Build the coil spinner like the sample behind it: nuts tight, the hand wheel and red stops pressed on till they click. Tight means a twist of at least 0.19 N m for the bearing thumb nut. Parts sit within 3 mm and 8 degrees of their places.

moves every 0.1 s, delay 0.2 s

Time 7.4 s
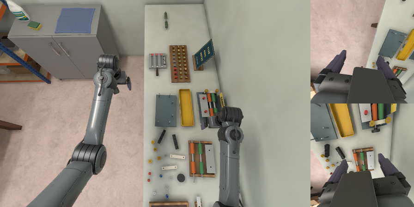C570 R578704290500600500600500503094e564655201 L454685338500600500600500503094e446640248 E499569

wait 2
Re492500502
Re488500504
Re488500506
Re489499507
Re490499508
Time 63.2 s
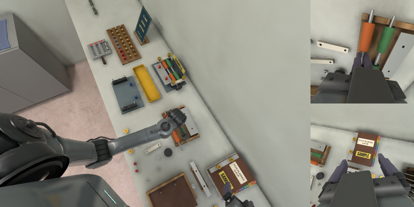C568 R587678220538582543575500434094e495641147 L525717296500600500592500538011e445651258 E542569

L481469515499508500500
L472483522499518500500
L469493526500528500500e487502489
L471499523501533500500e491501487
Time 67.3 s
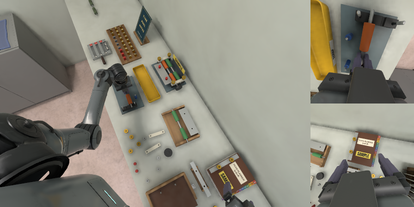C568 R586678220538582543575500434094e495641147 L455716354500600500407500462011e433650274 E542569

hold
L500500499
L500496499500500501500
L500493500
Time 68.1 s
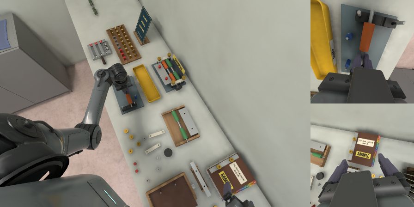C568 R587678220538582543575500434094e495641147 L455714354499600500407500462011e434650273 E542569

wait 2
L500502501
L500506501
L499507500
L499507499
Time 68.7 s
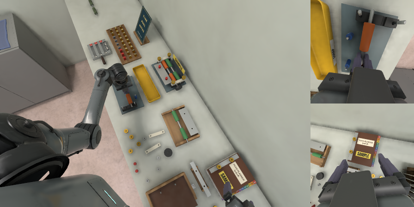C568 R587678220538582543575500434094e495641147 L455715354500600500407500462011e433650274 E542569

hold
hold
L500500500
L500496500
L500493500
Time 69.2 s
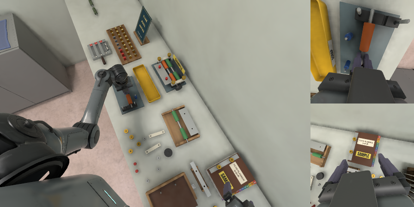C568 R587678220538582543575500434094e495641147 L455717354499600500407500462011e432649274 E542569

L500492500
L500495500
hold
hold
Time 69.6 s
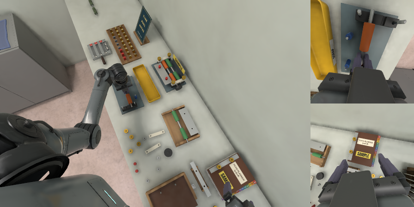C568 R587678220538582543575500434094e495641147 L455715354500600500407500462011e434650274 E542569

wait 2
L501502500
L501504500500499499500
L500505500
L499505500500500500500
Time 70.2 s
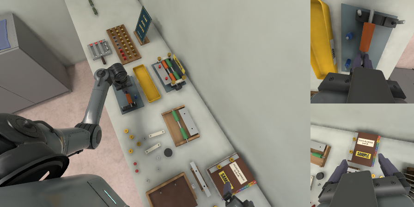C568 R587678220538582543575500434094e495641147 L455715354500600500407500462011e433650274 E542569

hold
L500501500
hold
hold
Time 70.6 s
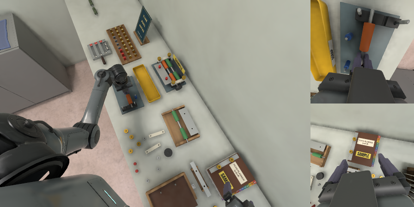C568 R586678220538582543575500434094e495641147 L455717354500600500408500462011e432649274 E542569

L500500499500500500511
hold
hold
hold
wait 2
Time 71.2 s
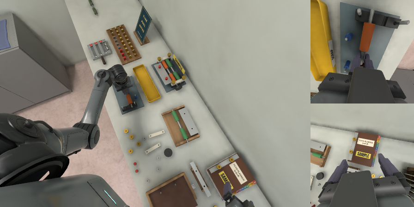C568 R587678220538582543575500434094e495641147 L455717354500600500408500462021e432649274 E542569

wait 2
L500494500
L501485500
L504472500
L507463497
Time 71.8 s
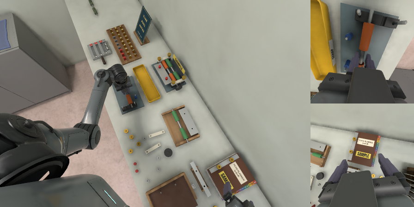C568 R586678220538582543575500434094e495641147 L455715354500600500408500462022e433650274 E542569

L517468489
L528477481
L538488475
L545496472
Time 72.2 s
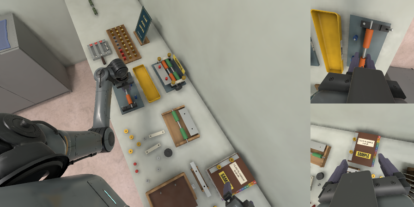C568 R587678220538582543575500434094e495641146 L460701351500600501408501462022e447649270 E542569

L547500470
L548500469
L548500469
L548500470
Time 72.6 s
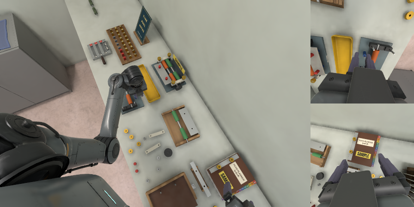C568 R587678220538582543575500434094e495641147 L480699338500600501408500462022e453650261 E542569

L547500470
L547500470
L548500470
L548500470
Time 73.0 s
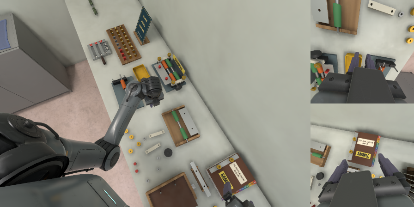C568 R587678220538582543575500434094e495641147 L501699325500600501408500462022e453650257 E542569

L548500470
L547501470
L544506472
L538512476
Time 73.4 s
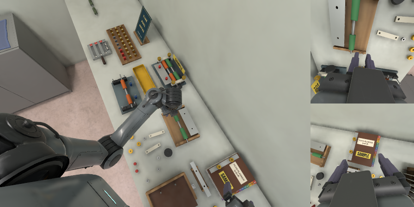C568 R587678220538582543575500434094e495641147 L522699311500600501408500462022e455649258 E542569

L526517484
L514519492
L505516497
L501512500
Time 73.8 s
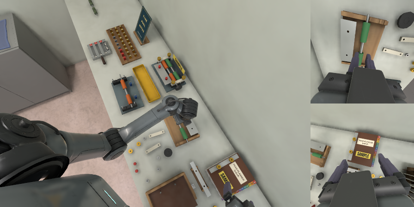C568 R587678220538582543575500434094e495641147 L537705302499600500408500462022e459647265 E542569

L500506500
hold
hold
L499507500500499500504
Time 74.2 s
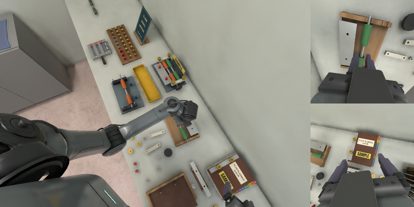C568 R587678220538582543575500434094e495641147 L537709302500600500408500462022e459647269 E542569

L499514500
L499519500
L500522500
L500518501
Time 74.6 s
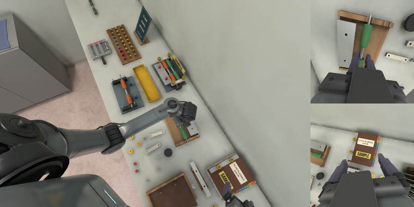C568 R586678220538582543575500434094e495641147 L537713301500600500408500461023e458647270 E542569

L500512501
L500506500500501499500
hold
L500500500500500500500
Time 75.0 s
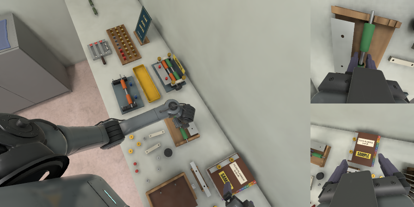C568 R587678220538582543575500434094e495641147 L537721302500600500408500461026e457646275 E542569

hold
L501500500500500500474
hold
hold
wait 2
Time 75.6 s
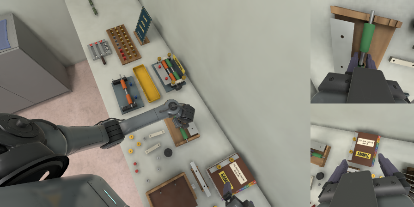C568 R587678220538582543575500434094e495641147 L537721302500600500408500461026e457646275 E542569

hold
hold
hold
hold
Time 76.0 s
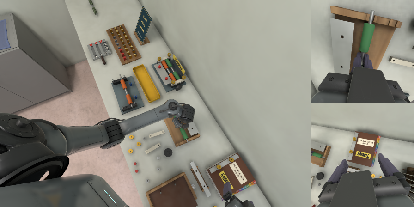C568 R587678220538582543575500434094e495641147 L537721302500600500408500461011e457646275 E542569

hold
L500493500
L500484500
L500470499
L498459501
L491459506
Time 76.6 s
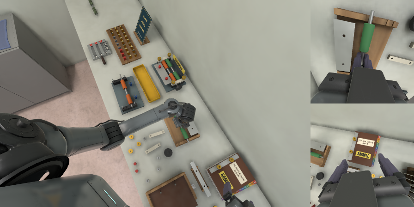C568 R587678220538582543575500434094e495641147 L537716302500600500408501461011e457647273 E542569

L480467511
L466481519
L455492525
L450498527
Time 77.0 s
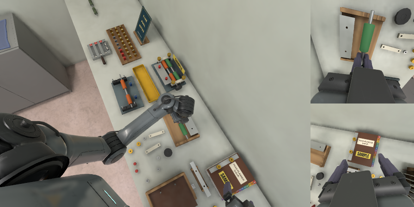C568 R587678220538582543575500434094e495641147 L531700305501600500408501462011e459648262 E542569

L450500528
L450500528
L450499528e499500495
L451499528e502500498
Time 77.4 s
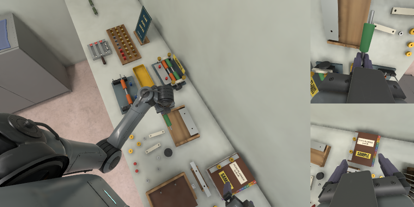C568 R587678220538582543575500434094e495641147 L509699317501600500408501461011e454650255 E542569

L451500529
L450500528
L450499528
L450499528
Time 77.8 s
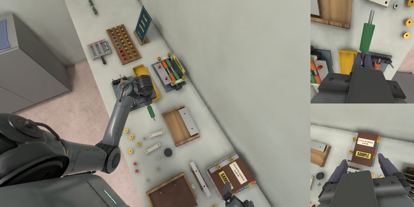C568 R587678220538582543575500434094e495641147 L487699329501600500408500461011e454650254 E542569

L450499529
L451499529
L453500527
L460507522
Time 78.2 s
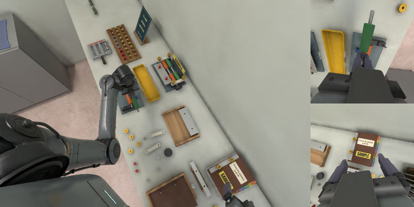C568 R587678220538582543575500434094e495641147 L464699342501600500408501461011e454650259 E542569

L470514517
L483521510
L494523504
L499519500
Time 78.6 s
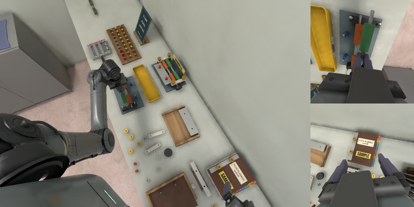C568 R586678220538582543575500434094e495641147 L449704351500600500408500461011e447650268 E542569

L500513499
L500506500
hold
hold
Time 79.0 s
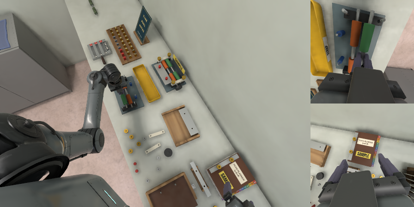C568 R587678220538582543575500434094e495641147 L448711351500600500408500461011e437650269 E542569

hold
hold
L500503500
L500507500
L500509500
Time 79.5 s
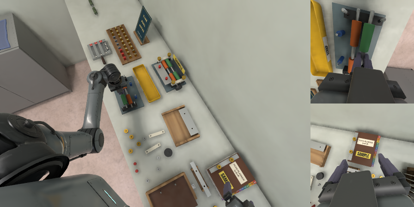C568 R587678220538582543575500434094e495641147 L448711351500600500408500461011e436650269 E542569

L500509500500501500500
L500507500
L499506500500500500500
hold
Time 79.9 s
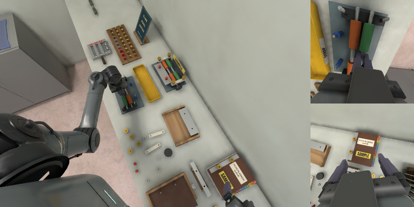C568 R587678220538582543575500434094e495641147 L448716351500600500407500462011e432650270 E542569

L500501500
hold
hold
L500501500500500500511
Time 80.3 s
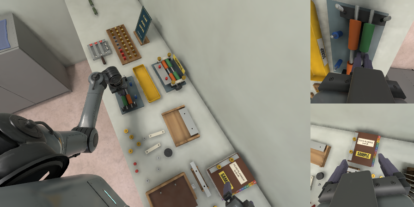C568 R587678220538582543575500434094e495641147 L448717351500600500407500462011e431650270 E542569

hold
hold
hold
hold
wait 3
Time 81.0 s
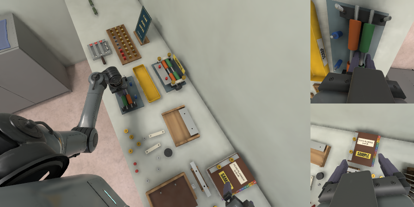C568 R587678220538582543575500434094e495641147 L448717351500600500407500462022e430650270 E542569

L500493500
L501484500
L504472500
L508463497
L519467491
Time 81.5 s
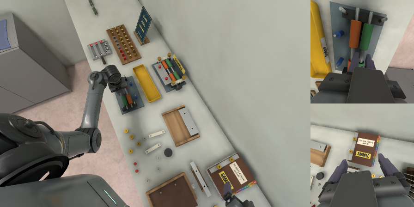C568 R587678220538582543575500434094e495641147 L448712351500600500408500462022e434650270 E542569

L532477486
L543487481
L550496479
L552500477
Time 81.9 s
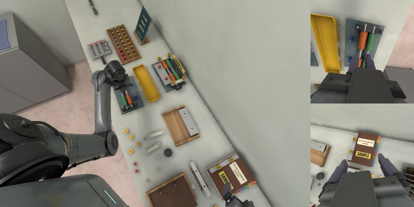C568 R587678220538582543575500434094e495641147 L458699347500600501408501462022e451649266 E542569

L552500478
L553500478
L553500478
L552500477
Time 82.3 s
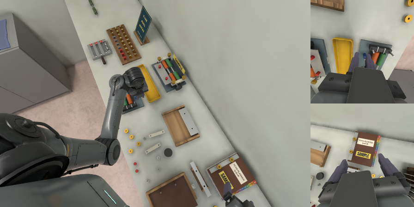C568 R587678220538582543575500434094e495641147 L482699337500600500407500462022e454650260 E542569

L552500477
L552500478
L553500479
L553500478
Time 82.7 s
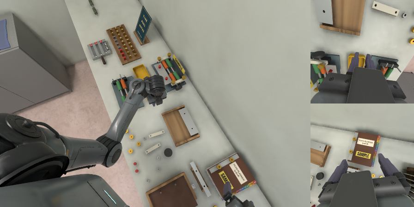C568 R587678220538582543575500434094e495641147 L505699327499600500407500462022e455649260 E542569

L552500477
L552500478
L552501478
L549505479
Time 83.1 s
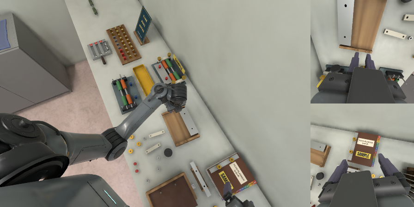C568 R587678220538582543575500434094e495641147 L528699317500600500407500462022e459647265 E542569

L542512482
L529517488
L515520494
L505517497
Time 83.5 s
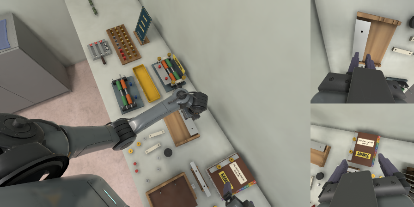C568 R587678220538582543575500434094e495641147 L548703308499600500407500462022e468642274 E542569

L501512500
L501506500
hold
hold
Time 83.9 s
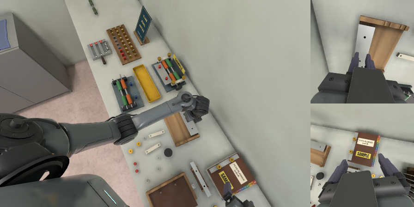C568 R587678220538582543575500434094e495641147 L551710307500600500408500462022e470640278 E542569

hold
L500502500500500500540
L500505500500500500540
L500506501500500500540
L499506501500500500540
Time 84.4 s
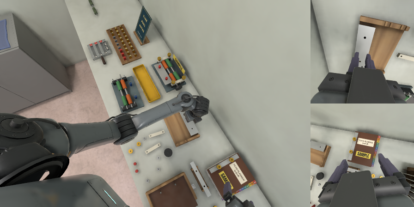C568 R587678220538582543575500434094e495641147 L551710307500600500407500462022e470640278 E542569

L500506500500500500540
L500506500500500500531
L500506500
L500506500
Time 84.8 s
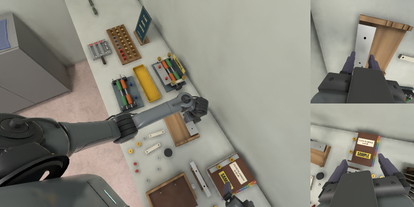C568 R586678220538582543575500434094e495641147 L551713307500600500407500462049e470640279 E542569

L500506500
L500507500
L500509500
L500510500
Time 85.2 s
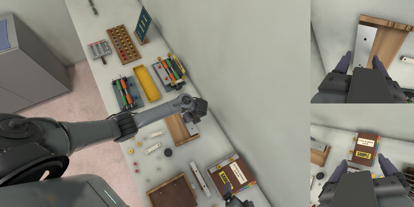C568 R587678220538582543575500434094e495641147 L551715307500600500408500462066e471640280 E542569

L500510500
L500508500
L500504501
hold
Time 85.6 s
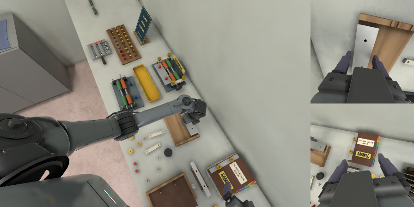C568 R587678220538582543575500434094e495641147 L551720307500600500408500462066e471639281 E542569

L500500500
hold
hold
hold
L500500500500500500460
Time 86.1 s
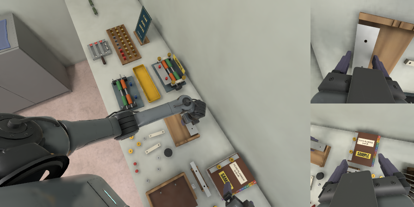C568 R587678220538582543575500434094e495641147 L551721307500600500408500462066e471639282 E542569

L500500500500500500460
L500500500500500500460
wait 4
L500500500500500500460
L500500500500500500490
L500500500500500500490
L500500500500500500490
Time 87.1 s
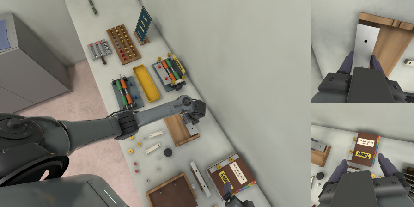C568 R587678220538582543575500434094e495641147 L551721307500600500408500462051e471639282 E542569

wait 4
L500493500
L500483499
L501468499
L499457501
L489459507
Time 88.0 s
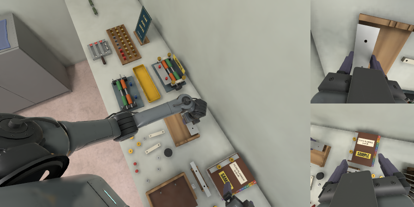C568 R586678220538582543575500434094e495641147 L551716307500600500407500462051e471639281 E542569

L477468514
L462483522
L453494528
L449499531
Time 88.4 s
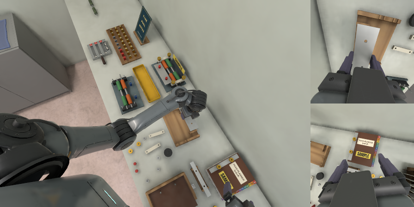C568 R587678220538582543575500434094e495641147 L544699311501600500407501462051e468643274 E542569

L449500531
L449500531
L448500531
L449500530
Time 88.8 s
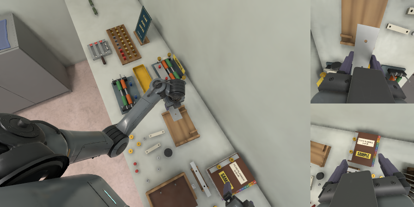C568 R587678220538582543575500434094e495641147 L521699325500600500407500462051e461647268 E542569

L449500530
L449500531
L449500531
L449499531
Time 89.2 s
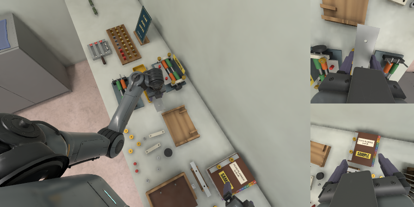C568 R587678220538582543575500434094e495641147 L498699338500600500407500462051e457648267 E542569

L450499530
L453502528
L459506525
L473512517
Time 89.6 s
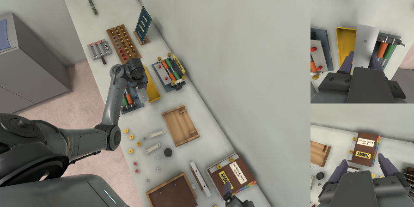C568 R587678220538582543575500434094e495641147 L476699352500600500407500462051e454648272 E542569

L486519509
L494518503
L497513500
L500506500
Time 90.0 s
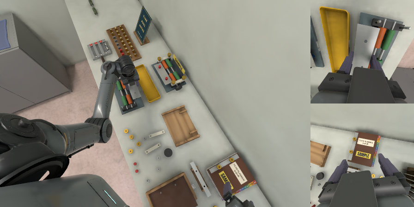C568 R587678220538582543575500434094e495641147 L465706358500600500407500462051e444648279 E542569

hold
hold
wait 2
L501504500
L501508500
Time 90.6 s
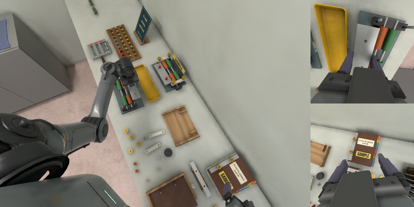C568 R587678220538582543575500434094e495641147 L465708358500600500408500462051e440648280 E542569

L499511500
L499512500
L500511500
L500509500
